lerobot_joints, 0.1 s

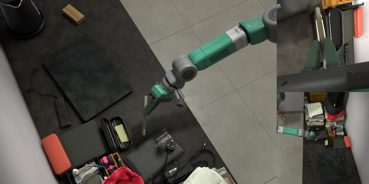R joints -3 76 -112 103 95 -26 63, 152 503 883, -45 61 -65, -31 58 76, 10. Torso joints 170. Base. Camera -305 553 2050, 42 -2 -91, -5 -100 -1
{"j1.pos": -3.0, "j2.pos": 76.1, "j3.pos": -112.1, "j4.pos": 103.2, "j5.pos": 95.4, "j6.pos": -26.2, "j7.pos": 63.1, "grip.pos": 9, "t1.pos": 170.2, "forward.pos": 0.0, "left.pos": 0.0, "turn_left.pos": 0.0}

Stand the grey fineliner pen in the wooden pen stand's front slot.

{"j1.pos": -6.6, "j2.pos": 78.1, "j3.pos": -110.8, "j4.pos": 103.9, "j5.pos": 93.3, "j6.pos": -27.6, "j7.pos": 50.4, "grip.pos": 7, "t1.pos": 168.7, "forward.pos": 0.1, "left.pos": 0.1, "turn_left.pos": 0.0}
